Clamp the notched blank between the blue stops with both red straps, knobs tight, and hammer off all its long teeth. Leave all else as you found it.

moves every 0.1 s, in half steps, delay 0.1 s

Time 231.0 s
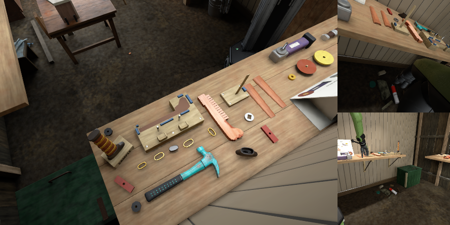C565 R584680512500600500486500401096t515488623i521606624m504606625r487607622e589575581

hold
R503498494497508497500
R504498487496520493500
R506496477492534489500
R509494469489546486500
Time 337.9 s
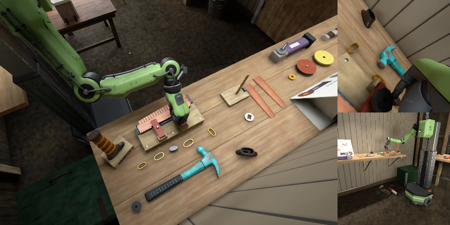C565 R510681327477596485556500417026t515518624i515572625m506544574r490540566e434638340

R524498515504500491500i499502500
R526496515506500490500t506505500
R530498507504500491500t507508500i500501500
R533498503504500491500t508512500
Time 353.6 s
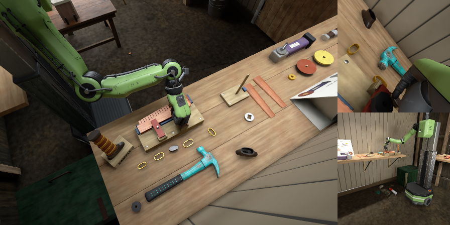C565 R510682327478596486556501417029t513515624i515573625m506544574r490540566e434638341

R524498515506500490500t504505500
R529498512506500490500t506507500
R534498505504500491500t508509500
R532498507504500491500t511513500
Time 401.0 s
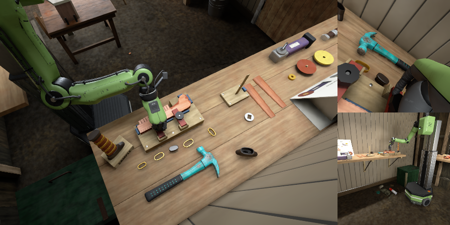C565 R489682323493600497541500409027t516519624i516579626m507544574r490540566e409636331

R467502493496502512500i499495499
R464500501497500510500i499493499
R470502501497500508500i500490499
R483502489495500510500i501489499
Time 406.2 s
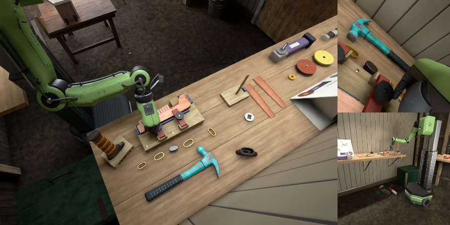C565 R482682320483598492540500408023t515519624i515570625m507544574r490540566e407636329

Ri500505500
hold
R509500490
R528500472500500504500
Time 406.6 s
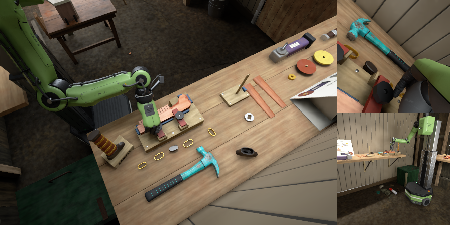C565 R482682319483598492540500408026t515519624i515575625m507544574r490540566e408635329

R537500469499500503500
R534498487503500497500
R525498503503500490500
R525498510504500488500
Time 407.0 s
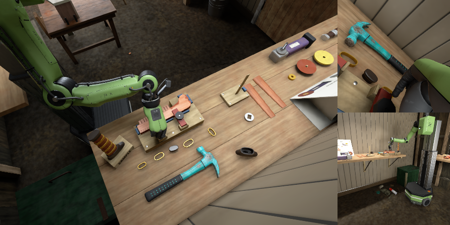C565 R488682315482598493540501408031t511514624i515575625m507544574r490540566e412634331

R530498506505500490500t506507500
R536498499503500492500t508509500
R533498502503500490500t512512500
R527496515506502487500t517516500
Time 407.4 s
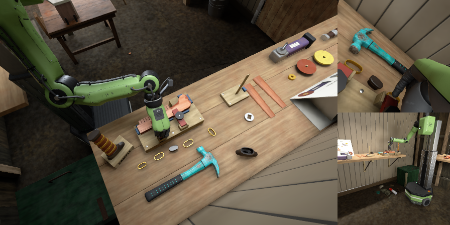C565 R492682316488599495540500409038t503506623i515575625m507544574r490540566e414634332

R512496530506502487500t520520500
R481502540505502490500t510515498
R462500534502500495500t498500500
R462498512499500503500t494494501
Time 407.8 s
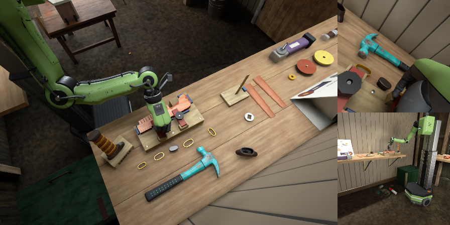C565 R491682323496600498540500408019t522526623i515575625m507544574r490540566e410636332

R473498497497500510500t493493501
R476502492496500512500t496496501i499496500
R470502494496500512500t498498500i498494500
R464502501497502510500i498492500
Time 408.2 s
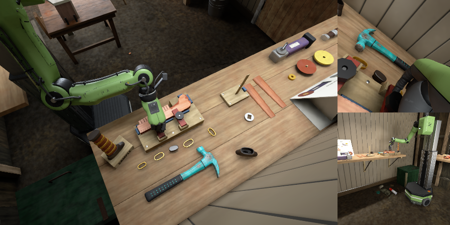C565 R487682322490599495541500409029t515519624i516583626m507544574r490540566e408636331

R463502499497502510500i499489500
R479500489495500510500i500488499
R505500485494484513500i501488499
R541500490494452511500i501498499
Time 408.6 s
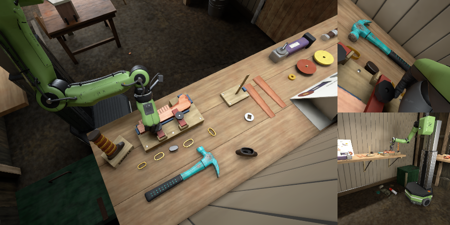C565 R482682320484598493541500409024t515519624i514572625m507544574r490540566e406636330

R547502499490428513500i501503500
R530500506484420515500i501502500
R507500508479420517500i500502500
R497500510475420514500
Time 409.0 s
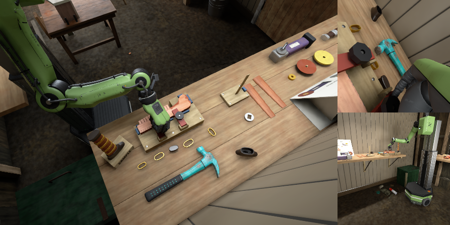C565 R489682319481594472584500445025t515519624i515574625m507544574r490540566e405635327

R497502508480436510500t500508500i500492500
R499502503489468504500t500505500i500496500
Rt501519496i502483496m500500498r500500498
Rt503534488i505469488m500500497r500500497
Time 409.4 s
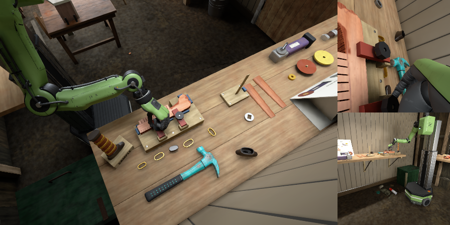C565 R488682319487590458596500472019t515522624i515570625m507544574r490540565e400634325

Rt505544480i507460481m500500497r500500497
R501500502i505462482m500500497r500500497
R503500501506512498500t506543480i505460481m500500497r500500497
R504500499511534496500m500500497r500500497
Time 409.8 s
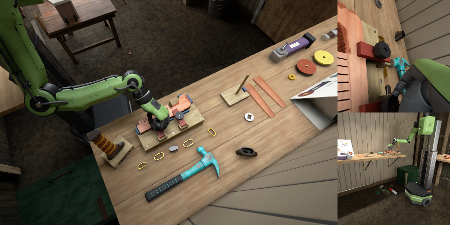C565 R488682320487591460595500469017t513525624i516569624m507544569r490540561e400634325

R503498497517550494500m500500497r500501497
R502498495518556491500t510543480i506460481m500500497r500501497
R502498493517558489500
R500498494517560487500t513544479m500500497r500501498
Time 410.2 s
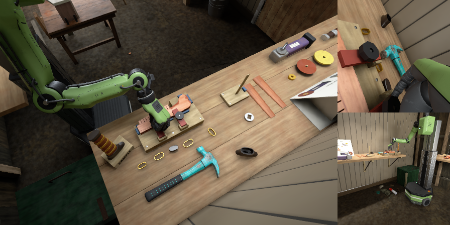C565 R489682319482596477578500437017t508524624i517569624m507544566r490541558e406635328

R500498496514560486500
R501496497513558484500
R502496499511558483500t517542480i505462482m500501499r500501499
R500496500511558483500
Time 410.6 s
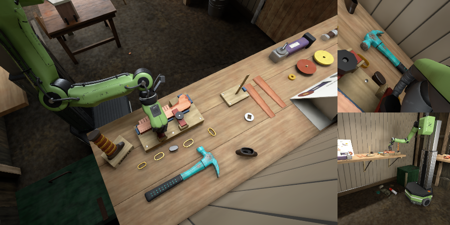C565 R488683319487599493546499411014t503526622i518566624m507544563r490542556e409635330

R498496501509558479500t522541481i504465483
R499496503508556476500t524539482i504466484
R500496504505544479500t526538483i503468485
R502496506503524490500t516535487
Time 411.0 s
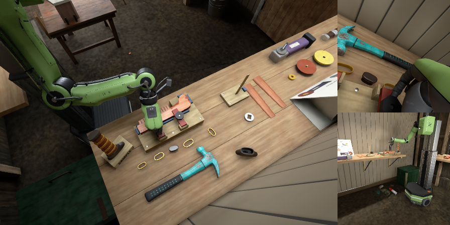C565 R488682318501600500512500401012t501528622i518566624m507545563r490543556e411636331

Rt516533488i503469486
hold
hold
Rt519528491i503473489r500500501
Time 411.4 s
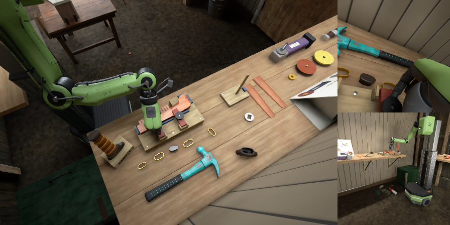C565 R488682318502600500509500400011t498529621i517566624m507545563r490543556e411636332

Rt516513498i501486496m500499505r500499504
Rt515496502i498503500m500500506r500497507
Rt514490503i496509501m500498508r500499506
R506498504t516489503i497509501m499499507r500499506
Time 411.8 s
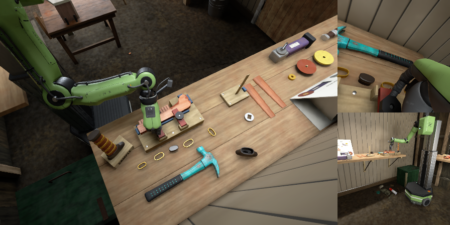C565 R488682319502600500508500400019t508523623i518571625m507544569r490541562e411636332

Rt511493501i497508500
Rt503497500i497502500
Rt499501500i499499500m500501501r500500501
R501500502498484507500
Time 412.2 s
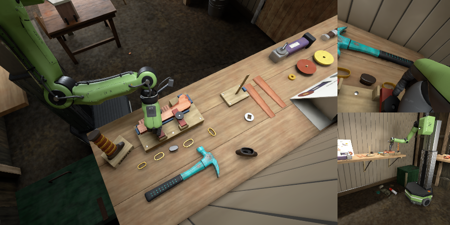C565 R488682319502600500508500400028t518517624i515577625m506543574r490540566e412636332

R503500503495454519500t498501500
R506500504492430529500
R504502505488420530500
R502502506485418527500
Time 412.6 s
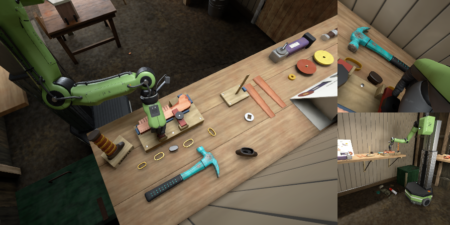C565 R489682319486599492549500413027t515518624i515576626m506544574r490540566e410635331

R502500506481418522500
R500500506484436515500t500508500i500491500
R500500504492468507500t500505499i500495499
R501502502t501519496i502481495m500500498r500500498
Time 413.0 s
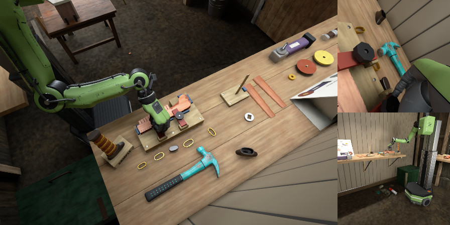C565 R488682319482595474581500442021t515522624i515571626m506544574r490540566e405635328

Rt503533489i505469488m500500497r500500497
Rt505543481i507460481m500500497r500500497
Ri504462481m500500497r500500497
R503500501503512497500t507543480i502461480m500500497r500500497
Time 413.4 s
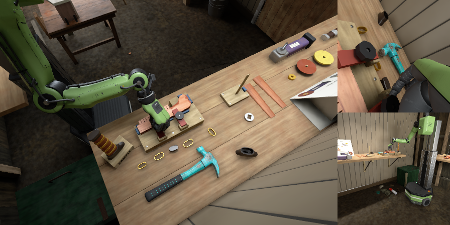C565 R489682319482595474581500442017t513524624i517568624m506544571r490540562e405635328

R501498497510538492500i505461481m500500497r500500497
R500498494514556486500m500500497r500500497
R498498494515564483500m500500497r500501497
R498498494512564482500
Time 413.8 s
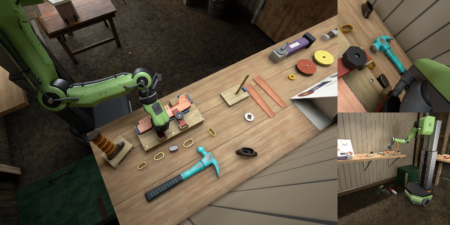C565 R489682320484598488558500419016t508525623i518568625m506544567r490541558e409635330

R495498493512564480500t515543480m500500497r500501498
R492496495508562477500
R490496495507562474500t523543480m500501498r500501499
R488500496505550479500t521541480i503464482m500501498
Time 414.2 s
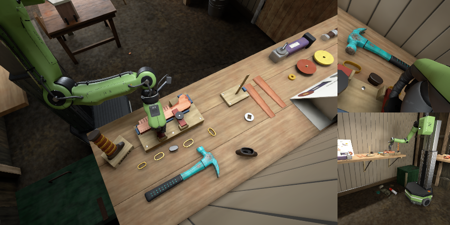C565 R490682320499600499520500402014t507526623i519566624m506544564r490542556e411636332

R485500495502528489500t519540481i503465483r500501499
Rt520539482i503466484
hold
Rt521538483i503468485
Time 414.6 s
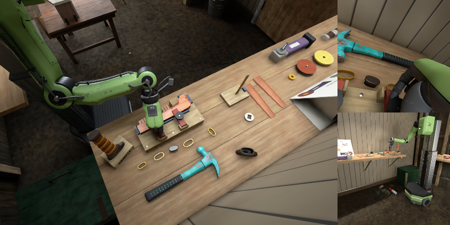C565 R491682320506600501510500400014t507526623i518566625m506545562r490543556e411636332

Rt512520495i501482494
Rt499500500i501500500
Rt499499500i500501500
R486500497t499498499i499503500
